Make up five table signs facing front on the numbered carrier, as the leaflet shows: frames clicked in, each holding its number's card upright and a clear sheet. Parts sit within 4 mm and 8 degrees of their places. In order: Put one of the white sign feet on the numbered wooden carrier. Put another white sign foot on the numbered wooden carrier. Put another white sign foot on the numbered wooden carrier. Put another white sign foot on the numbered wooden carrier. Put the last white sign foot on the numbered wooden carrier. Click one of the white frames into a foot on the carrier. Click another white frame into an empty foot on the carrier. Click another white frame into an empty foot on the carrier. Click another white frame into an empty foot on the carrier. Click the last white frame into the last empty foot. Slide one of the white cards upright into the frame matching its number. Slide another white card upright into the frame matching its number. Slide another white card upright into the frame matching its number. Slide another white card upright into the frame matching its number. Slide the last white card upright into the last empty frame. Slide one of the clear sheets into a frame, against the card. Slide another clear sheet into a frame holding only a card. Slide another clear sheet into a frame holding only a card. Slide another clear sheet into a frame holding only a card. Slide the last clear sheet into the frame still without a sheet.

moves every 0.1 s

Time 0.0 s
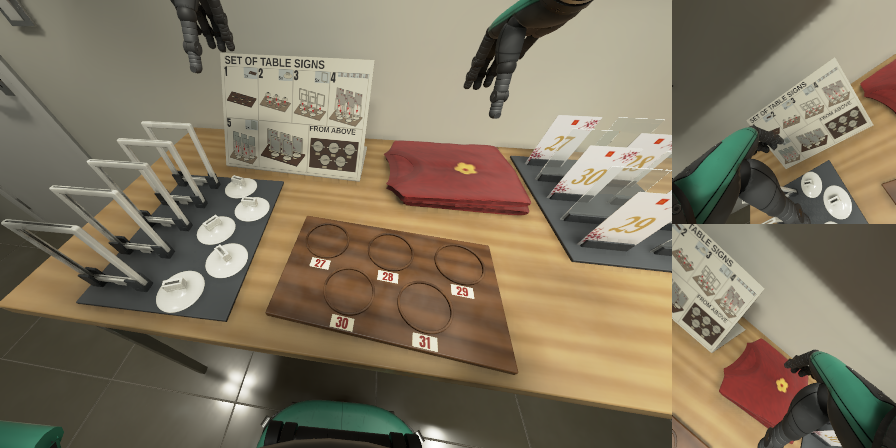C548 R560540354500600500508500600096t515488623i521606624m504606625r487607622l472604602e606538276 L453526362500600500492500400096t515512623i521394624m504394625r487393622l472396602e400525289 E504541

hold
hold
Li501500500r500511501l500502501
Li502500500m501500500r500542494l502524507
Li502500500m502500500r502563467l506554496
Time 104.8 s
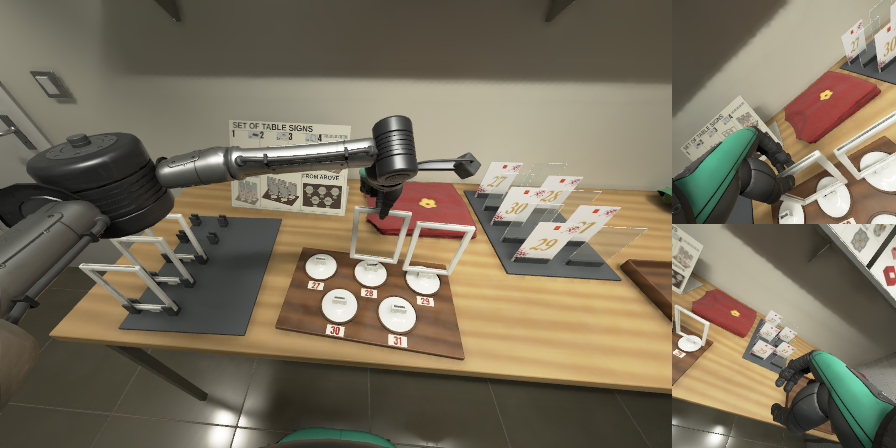C543 R622529276500600500529500596022t515528624i524565625m506565625r490540566l479539559e618535188 L526582348500600506487506401004t514465624i524446626m506445625r490457555l478458551e437539307 E504541

hold
hold
hold
L500504501
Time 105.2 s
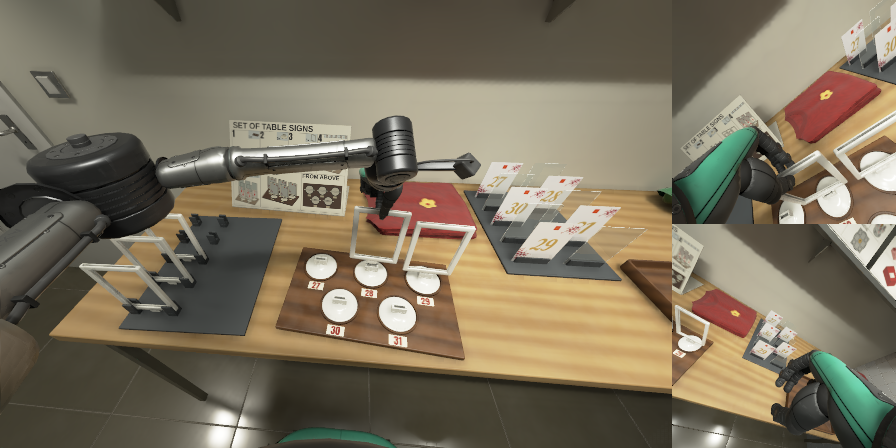C543 R622529276500600500529500596022t515528624i524565625m506565625r490540566l479539559e619535188 L526582348500600506487506401004t514465624i524446626m506445625r490457555l478458551e437539307 E504541

L500508501
L500510501
L500508500
L500505500
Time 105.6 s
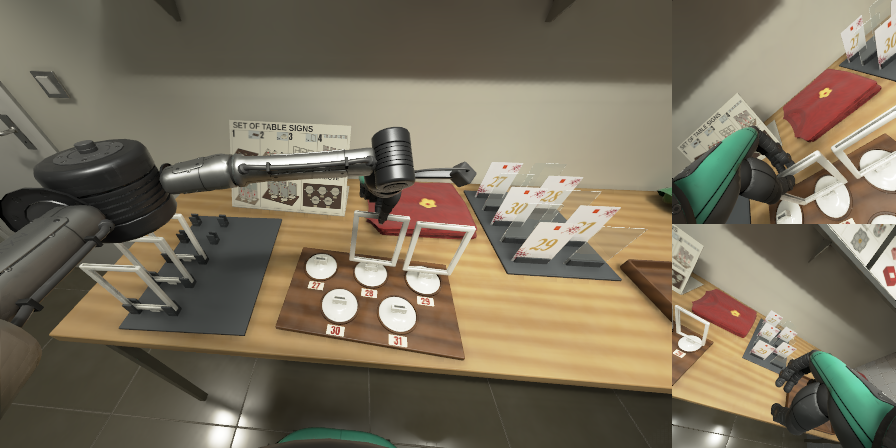C543 R622529276500600500529500596022t515528624i524565625m506565625r490540566l479539559e619535188 L526586348500600506487506401004t514465624i524446626m506445625r490457555l478458551e438541307 E504541

hold
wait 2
Lt503470487i496515493m499513493r500501501
Lt506457475i494523488m499519488l501501501
L500501500t507455473i494524487m499521487l501500500
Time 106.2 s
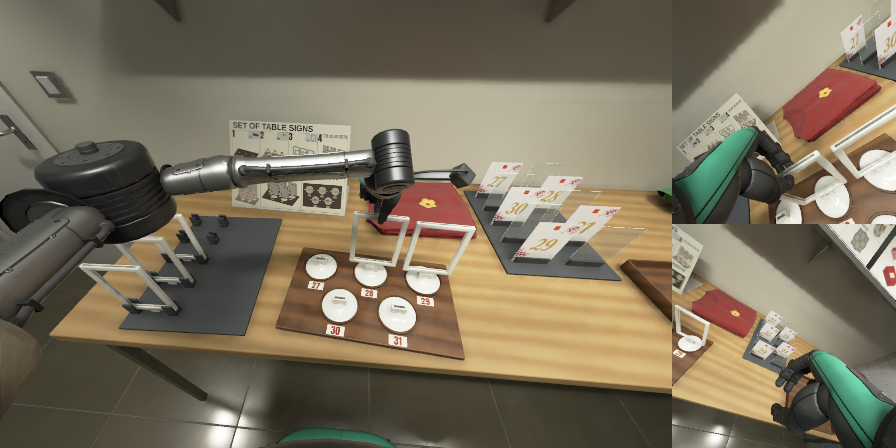C543 R622529276500600500529500596022t515528624i524565625m506565625r490540566l479539559e619535188 L526586348500600506487506401003t513464624i523447626m505446625r490458556l478458551e438541307 E504541

L500503500t508455473i495525487r500499500
L500505499i493523488l500500499
L500506499m498522486
L500506499
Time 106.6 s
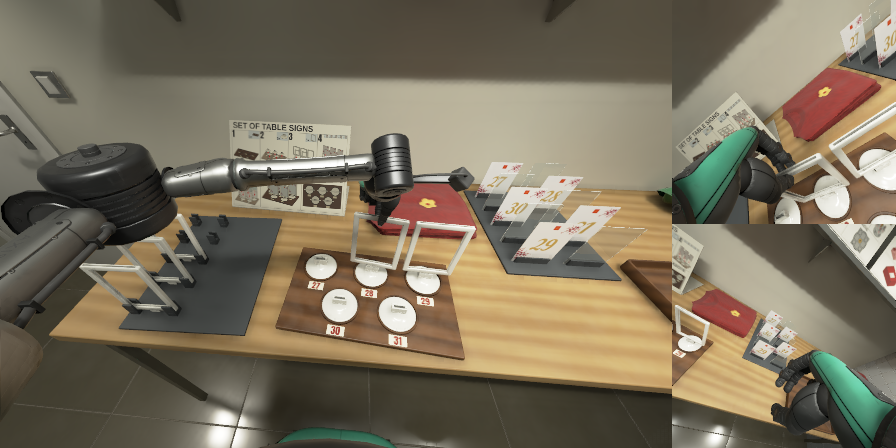C543 R622529276500600500529500596022t515528624i524565625m506565625r490540566l479539559e619535188 L526588348500600506487506401002t513464624i525448626m506445625r490457556l478458551e438542307 E504541

L500506500
L500508500
L500511500
L501513500
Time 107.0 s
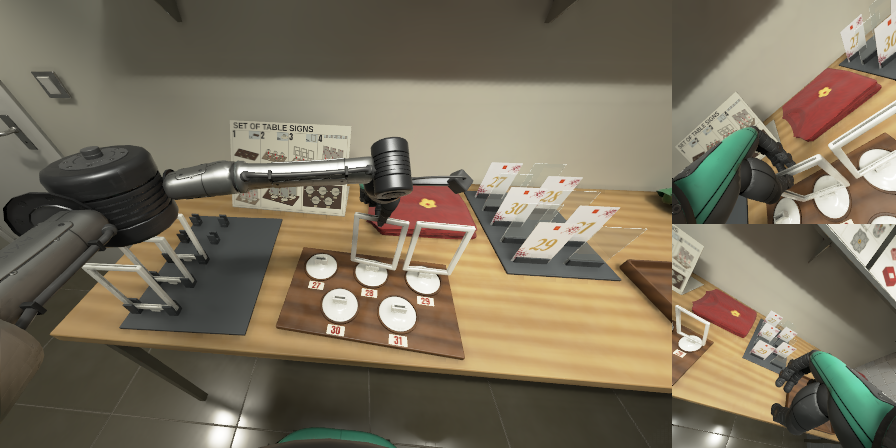C543 R622529276500600500529500596022t515528624i524565625m506565625r490540566l479539559e619536188 L527588348501600507487507401002t513464624i525448626m506445625r490457556l478458551e438542308 E504541

L500515500
L500515500i492523488r500500499
L500515500498501501500
hold
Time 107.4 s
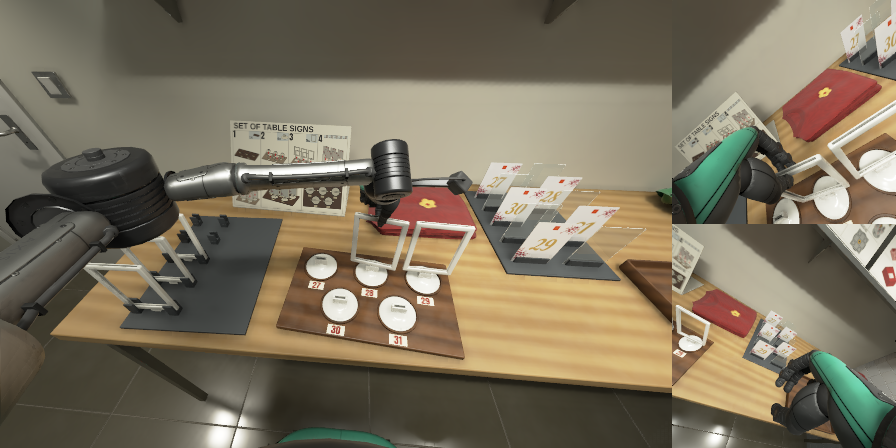C543 R622529276500600501529500596022t515528624i524565625m506565625r490540566l479539559e619536189 L527589349501600507487507401002t513464624i525448626m506445625r490457556l478458551e438543308 E504541

L501501502500500500500
hold
hold
hold
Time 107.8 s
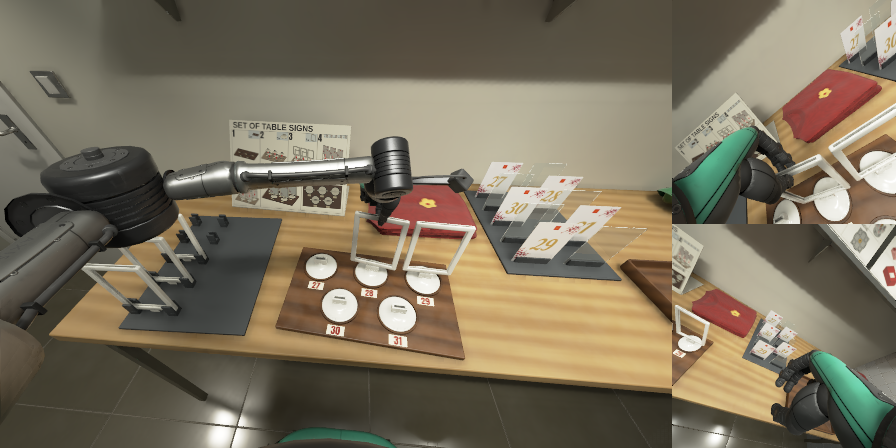C543 R622529276500600500529500596022t515528624i524565625m506565625r490540566l479539559e619535188 L527588348501600507487507401002t513464624i525448626m506445625r490457556l478458551e438543307 E504541

hold
hold
L500503501500498500500
L500502501500496500500
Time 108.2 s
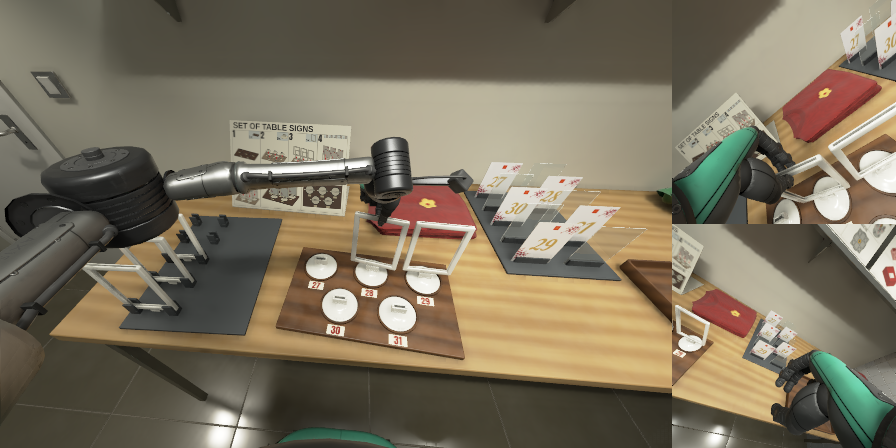C543 R622529276500600500529500596022t515528624i524565625m506565625r490540566l479539559e619535188 L527588349501600507488507401002t513464624i525448626m506445625r490457556l478458551e438543307 E504541

L500502501500495500500
L501501500500494500500
L500501500500494500500
L500501500500495500500t507465482i494517491m498518490
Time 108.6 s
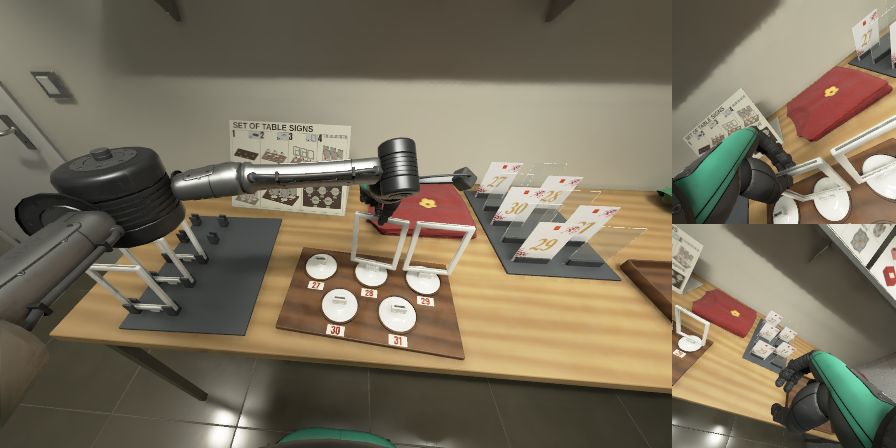C543 R622529276500600500529500596022t515528624i524565625m506565625r490540566l479539559e619535188 L527588349501600507495507400002t512464624i524449626m506445625r490457556l478458551e440543307 E504541

Lt502487496i498506498m499507497
Lt500501500i499499500m499500500
Lt500501500i500498500m499499500
Lt501501500i500498500m500499500
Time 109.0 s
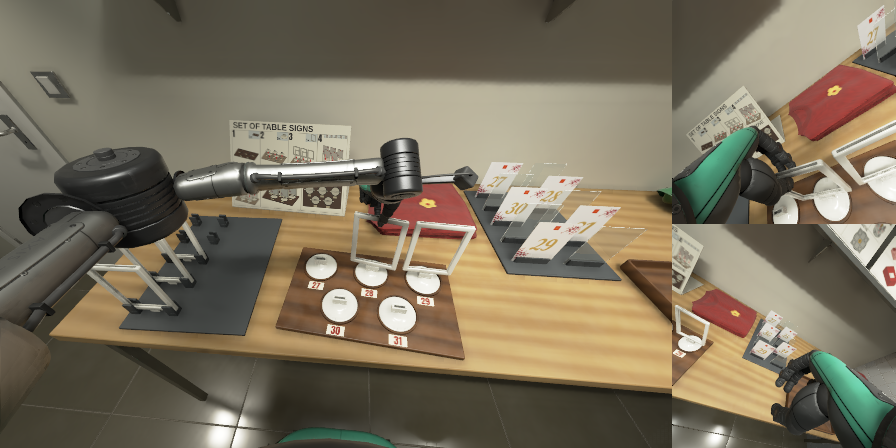C543 R622529276500600500529500596022t515528624i524565625m506565625r490540566l479539559e619535188 L527588349500600507498507400006t511467624i525448626m506443626r490457556l478458551e441543307 E504541

Lt501501500i500497500m500498500
Lt501504500i499493500m500495500r500501501l500501501
Lt503509500i500487500m500489499r500501502
Li499488500m500491500r500502506l500501504
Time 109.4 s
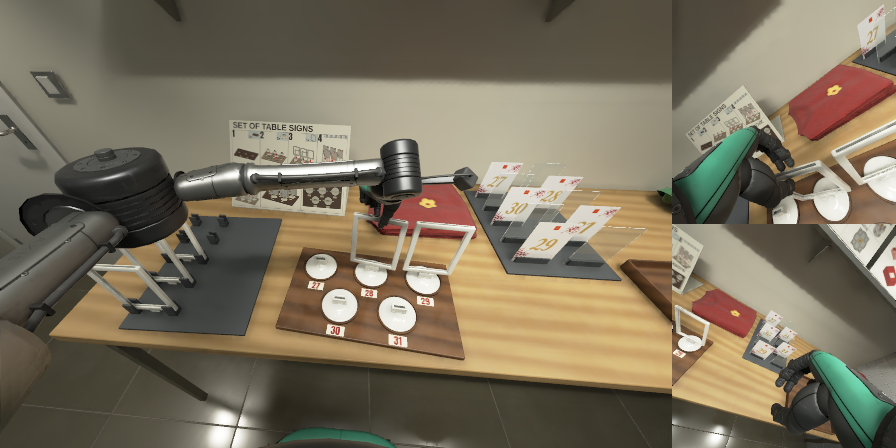C543 R622529276500600500529500596022t515528624i524565625m506565625r490540566l479539559e619535188 L527588348500600507498507400018t513471624i524440625m506437625r490458557l478459551e440543307 E504541

Lt502504500m500495500r500501504l501501504
Lt501500500l501501506
Lr500502503
Lr500502504l501500504
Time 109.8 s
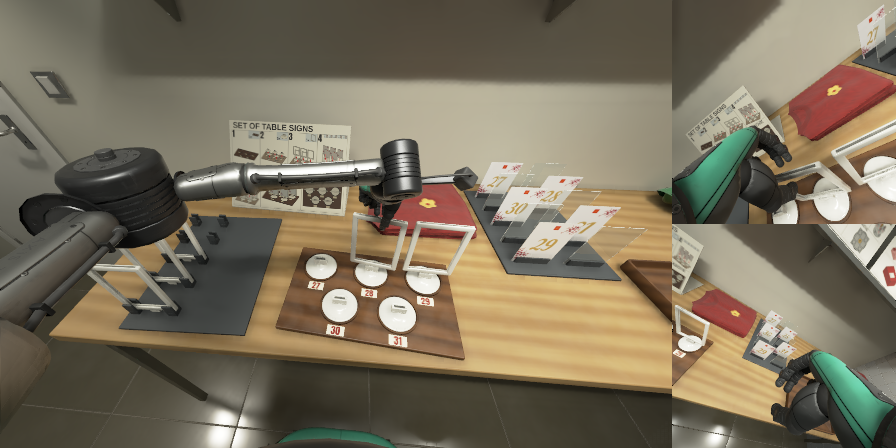C543 R622529276500600500529500596022t515528624i524565625m506565625r490540566l479539559e619535188 L527588349500600507498507400027t515475624i524432626m506432625r490460562l478461557e441543307 E504541

Lt500499500
Lr500500502
Lr500499501
Lr500499501
hold
L499493500
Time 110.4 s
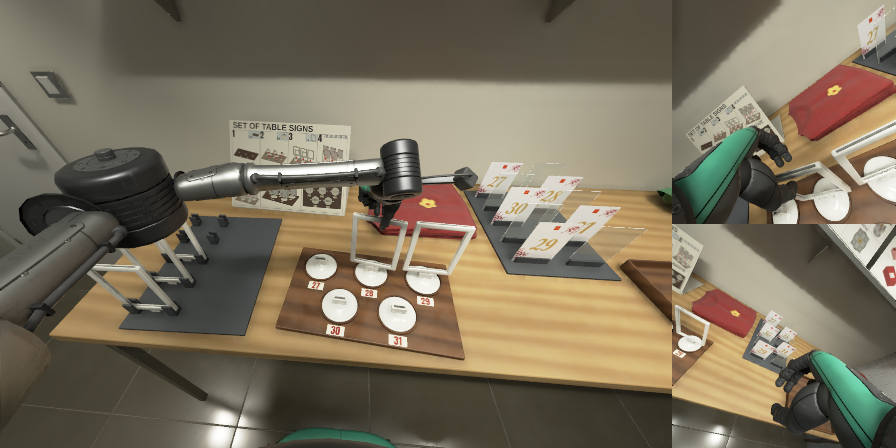C543 R622529276500600500529500596022t515528624i524565625m506565625r490540566l479539559e619535188 L527588349500600507498507400026t515474624i524432626m506432625r490460566l479461560e441543307 E504541

L498480501
L488474507499501500500
L471480517499503500500e472490497
L457492524500505500500e460494494
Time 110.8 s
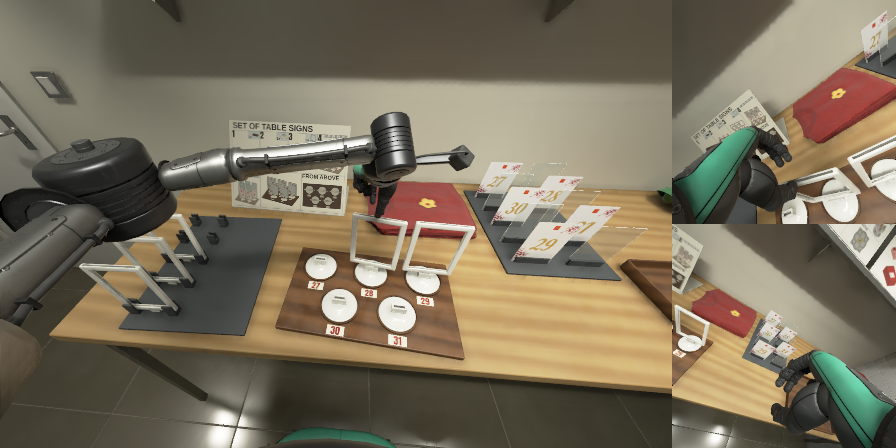C543 R622529276500600500529500596022t515528624i524565625m506565625r490540566l479539559e618535188 L524581350500600507497507400026t515474624i524432626m506432625r490460566l479461560e435540307 E504541

L451501527500506500500e458500491
L451508526499506500500e458504488
L453511526500506500500e463505487
L457513524500506500500e468505487
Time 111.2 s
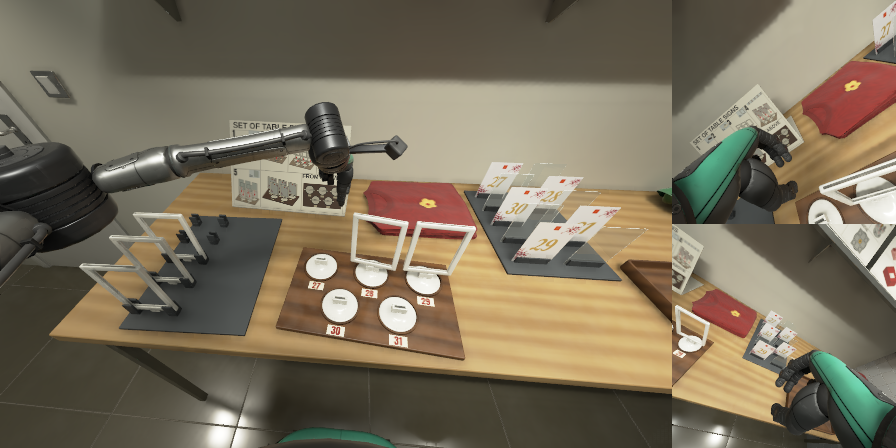C543 R622529276500600500528500596022t515528624i524565625m506565625r490540566l479539559e619535188 L503583362501600506488506401026t515474624i524432626m506432625r490460566l479461560e419540303 E504541

L463513521500505500500
L473509515500503500500
L486504507
R500500500
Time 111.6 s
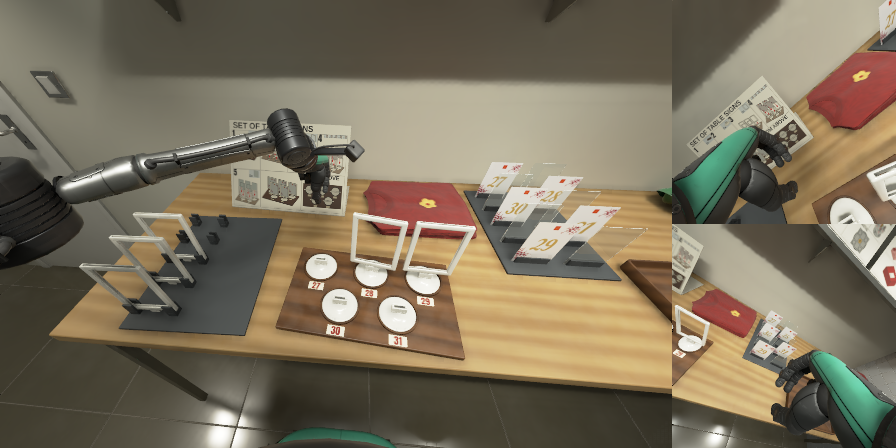C543 R622529276500600500529500596022t515528624i524565625m506565625r490540566l479539559e619535188 L491586369501600506483506402026t515474624i524432626m506432625r490460566l479461560e412542299 E504541

L501500500
hold
B500500501
B498498510
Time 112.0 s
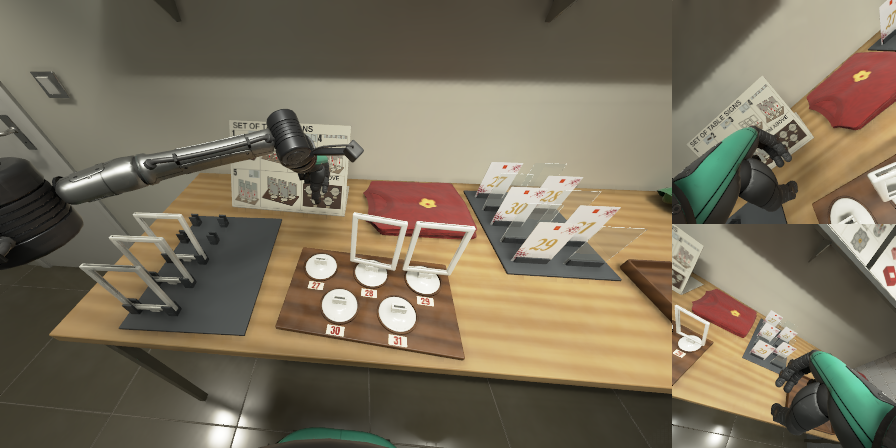C543 R622529276500600500529500596022t515528624i524565625m506565625r490540566l479539559e618536188 L492586369501600506483507402026t515474624i524432626m506432625r490460566l479461560e411542299 E504541

B495495525
B492492543
B491489557
B489487567
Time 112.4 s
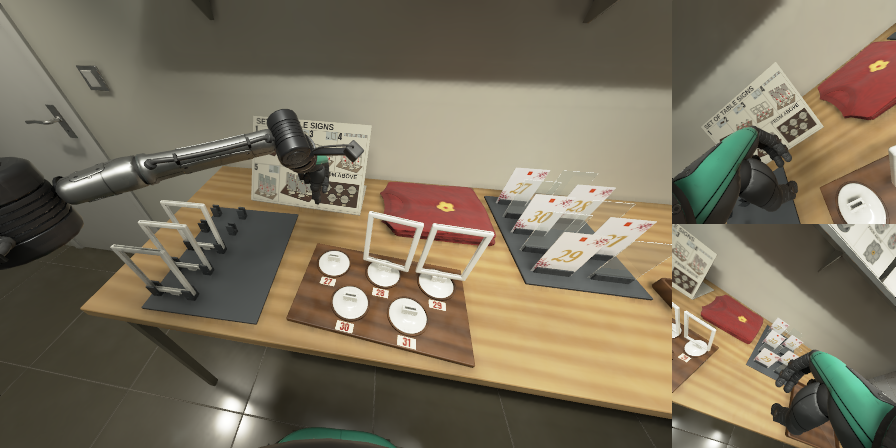C543 R622529276500600500529500596022t515528624i524565625m506565625r490540566l479539559e619535188 L492586369501600506483506402026t515474624i524432626m506432625r490460566l479461560e412542299 E504541

B488486570
B488487568
B490488559
B493491546
